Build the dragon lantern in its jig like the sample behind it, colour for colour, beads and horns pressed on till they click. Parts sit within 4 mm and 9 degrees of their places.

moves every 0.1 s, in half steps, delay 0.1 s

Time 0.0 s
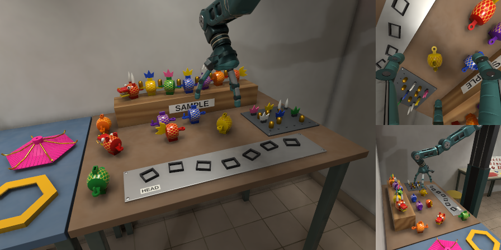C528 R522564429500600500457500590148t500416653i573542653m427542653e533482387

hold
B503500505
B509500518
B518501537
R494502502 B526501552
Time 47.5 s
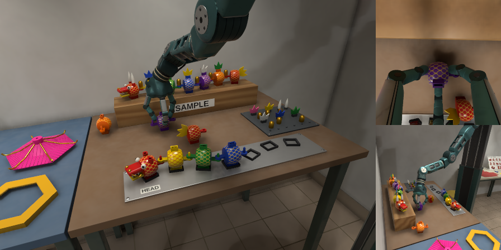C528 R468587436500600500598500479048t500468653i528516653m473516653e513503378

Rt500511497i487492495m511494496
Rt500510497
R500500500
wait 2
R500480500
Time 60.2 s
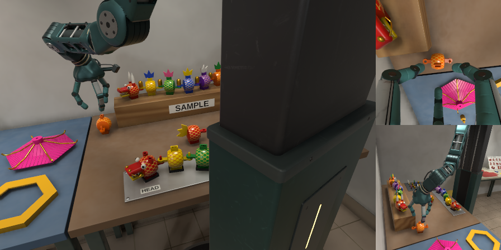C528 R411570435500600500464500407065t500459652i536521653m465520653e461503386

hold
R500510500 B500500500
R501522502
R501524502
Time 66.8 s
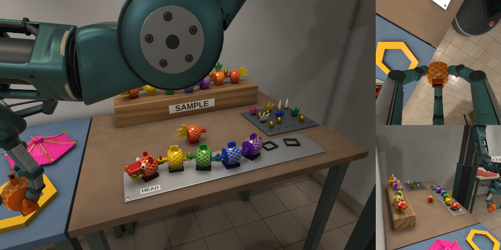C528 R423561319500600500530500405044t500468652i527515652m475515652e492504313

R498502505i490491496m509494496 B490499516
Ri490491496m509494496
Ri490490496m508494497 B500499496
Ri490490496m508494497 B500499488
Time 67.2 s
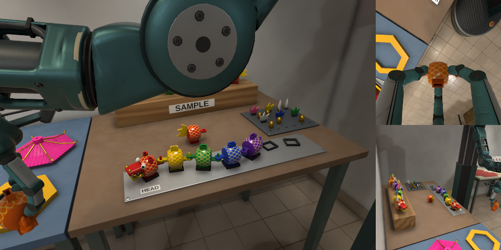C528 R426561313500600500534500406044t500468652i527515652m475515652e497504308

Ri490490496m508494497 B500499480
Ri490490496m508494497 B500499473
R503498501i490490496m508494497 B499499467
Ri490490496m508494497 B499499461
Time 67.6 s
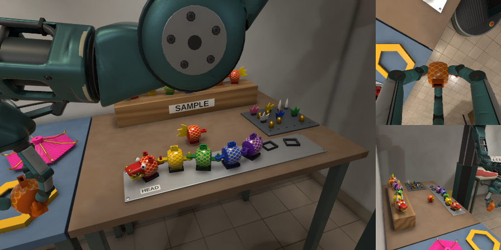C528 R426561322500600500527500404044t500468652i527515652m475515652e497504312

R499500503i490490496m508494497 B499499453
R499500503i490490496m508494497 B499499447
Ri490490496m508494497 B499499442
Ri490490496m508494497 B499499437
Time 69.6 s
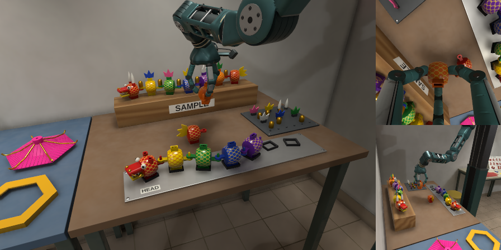C528 R512561437500600500427500432044t500468652i527515652m475515652e533504369

Ri491489496m507494498 B498499435
Ri491489496m507494498 B498498440
R497500499i491489496m507494498 B498498446
Ri491489496m507494497 B498498452
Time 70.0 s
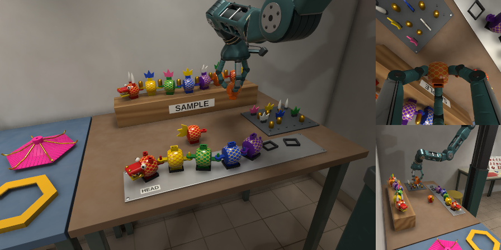C528 R537561444500600500415500447044t500468652i527515652m475515653e546504374

Ri491489496m507494497 B499498457
Ri491489496m507494497 B499498464
Ri491489496m507494497 B499498472
Ri491489496m507494497 B499498479
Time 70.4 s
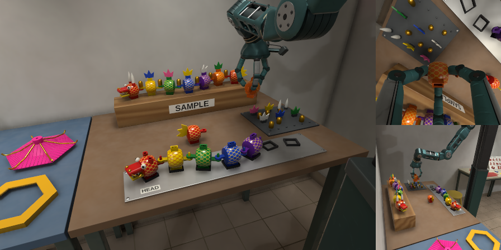C528 R553561446500600500410500457044t500468652i527515652m475515652e554504375

Ri491489496m507494497 B500498486
R497500499502498499500i491489496m507494497 B500498493
Ri491489496m507494497
R498500501500500500500i491489496m507494497
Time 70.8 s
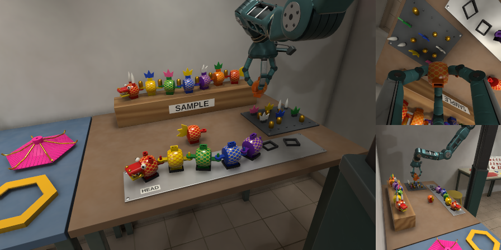C528 R558561446500600500408500460044t500468652i527515652m475515652e557504375

Ri491489496m507494497
Ri491489496m507494497
Ri491489496m507494497
Ri491489496m507494497
Ri491489496m507494497
Ri491489496m507494497
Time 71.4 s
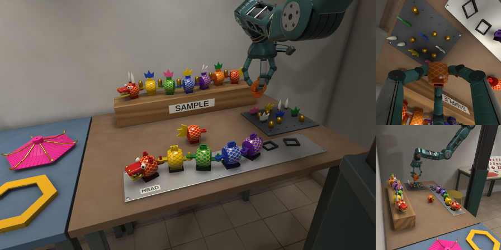C528 R558561447500600500408500460044t500468652i527515652m475515652e557504375

Ri491489496m507494497
Ri491489496m507494497 B500500500
R498504496501510502500i491489496m507494497
R498508490502524506500i491489496m507494497
R493516483505542511500i491489496m506494497
R492524475506560515500i491489496m506494497
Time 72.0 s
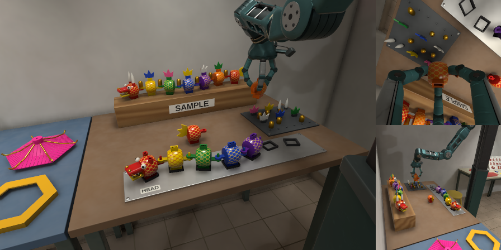C528 R557562445498600501405499468044t500468652i527515652m475515652e557504375

R490528472507570517500i491489496m506494497
R490528470508574518500i491489496m507494497
R490528470506574519500i491489496m506494497
R490528470506574519500i491489496m506494498
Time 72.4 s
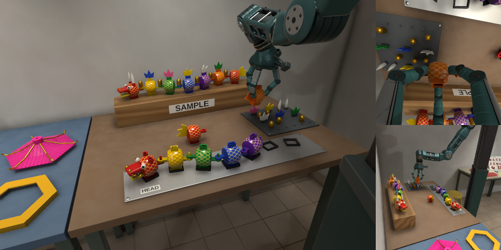C528 R554569439488599511404485522044t500468652i527515652m475515652e559507372

R490528470505574517500i491489496m506494498
R492528471505574517500i491489496m506494498
R495526472504576516500i491489496m507494497
R497526471504576516500i491489496m507494497
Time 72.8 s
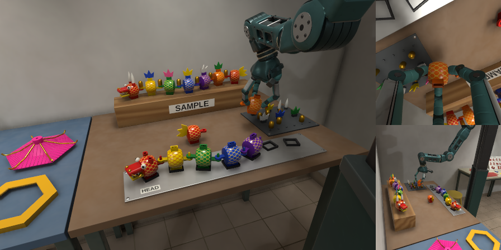C528 R552574434484596522427474563044t500468652i527515652m474515652e561509368

R499524470504576516500i491489496m507494497
R502520469502576514500i491489496m506494497
R504512468499576513500i491489496m506494497
R503506466496576512500i491489496m506494498
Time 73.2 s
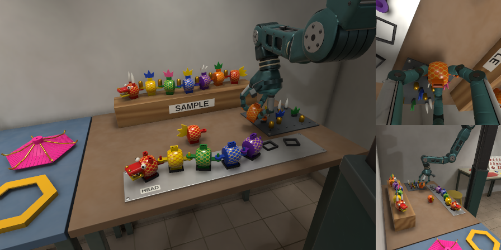C528 R552579428490594532476466591044t500468652i527515652m475515652e564513360

R504500464495576513500i491489496m506494498
R506494463492574512500i491489496m506494498
R507488460488574514500i491489496m506493497
R509484459486576514500i491489496m506493497
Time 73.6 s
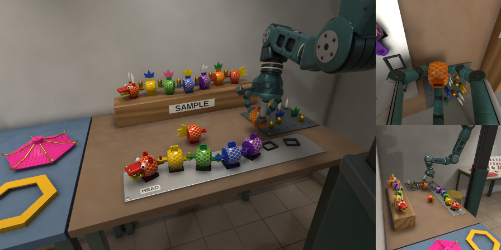C528 R553579420500595532531470590044t500468652i527515652m474515652e566516352

R509482459484574513500i491489496m506493497
R510482457484574513500i491489496m506494498
R508486458483574511500i491489496m506494498
R508492458483574511500i491489496m506493498
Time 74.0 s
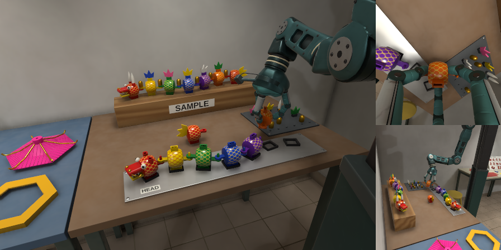C528 R555575411504598520577484562044t500468652i527515652m475515652e568518344

R505504459484574513500i491489496m506493497
R503516460483572511500i491489496m506493497
R501522465486560508500i491489496m506493497
R499522477492544506500i491489496m506493497
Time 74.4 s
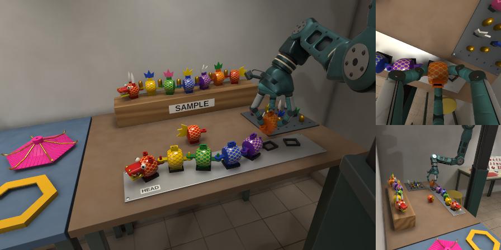C528 R556576401502600505599497513044t500468652i527515652m475515652e569519335

R499516487495526504500i491489496m506493498
Ri491489496m506493498
Ri491489496m506493498
Ri491490496m506493497
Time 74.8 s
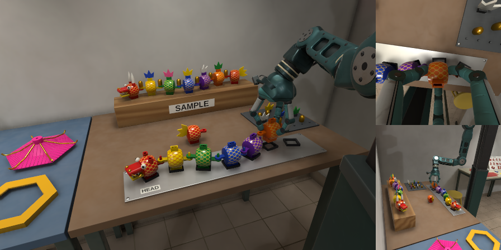C528 R556579398500600500600500491044t500468652i527515652m475515652e569519331

Ri491490496m506493497
R500500500i491490496m506493497
Ri491490496m506493497
Ri491490496m506493497
Ri491490496m506493497
Ri491490496m506493497
Ri491490496m506493497
R502502499500502500500i491490496m506493497
R504506500498504501500i491490496m506493498
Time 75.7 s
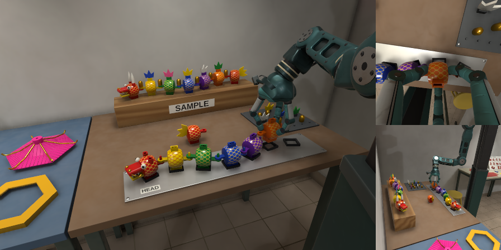C528 R556579398500600500600500492044t500468652i527515652m475515652e569519331

R504512500i491490496m506493498
R503518501i491490496m506493498
R500520500i491490496m506493497
R500518500i491490496m506493497
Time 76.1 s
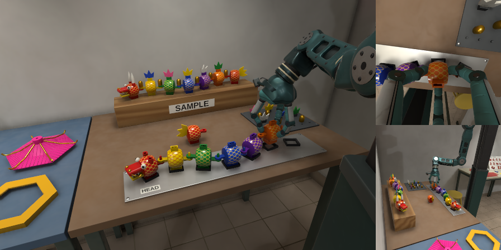C528 R556582398499600499600500490044t500468652i527515652m475515653e569519331

R500516500i491490496m506493497
R500516500i491490496m506493497
R500512500i491490496m506493497
Ri491490496m506493497
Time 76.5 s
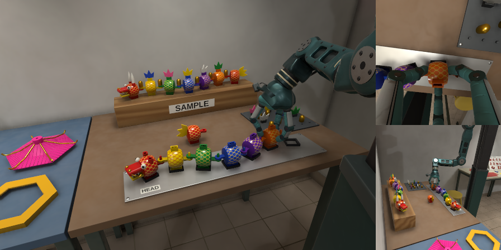C528 R556586398500600499600500490044t500468652i527515652m475515652e569519332

Ri491490496m506493497
Ri491490496m506493497
Rt500509497i491491496m505493497
Rt500504499i496495499m503497499
Rt500499500i500500501m500500501
Ri501501500m499500500
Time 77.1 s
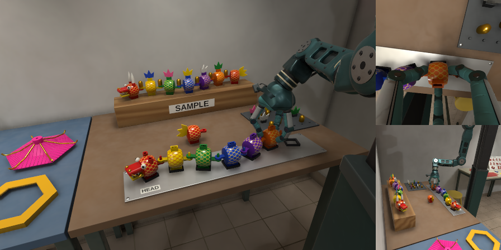C528 R556586398499600500600501490045t500468652i527515652m474515652e569519332

Rt500498500i501501500m499501500
Rt500498500i502501500m498501500
Rt500497500i503502500m497502500
Rt500495500i506503500m494504500
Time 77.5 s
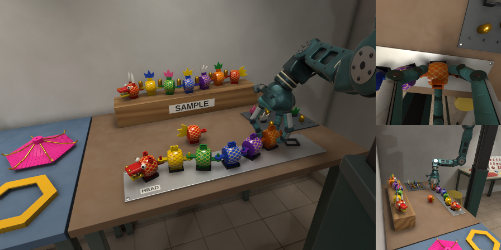C528 R556586398500600499600500490050t500465652i529517653m472516652e569519332

Rt500496500
Rt500498500i503502500
hold
hold
R500480500t500497500i502501500m498501500
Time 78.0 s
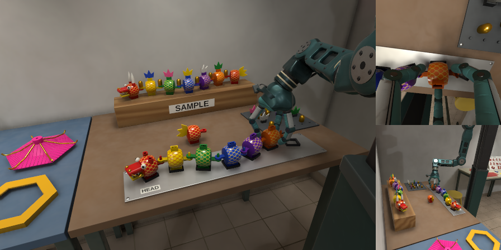C528 R556586398500600499600500490061t500461652i534519653m467519652e569519332

R498458501500498500500m498501500
R483444505500488500500t500498500m498501500
R462442512499474498500
R429450521499460498500
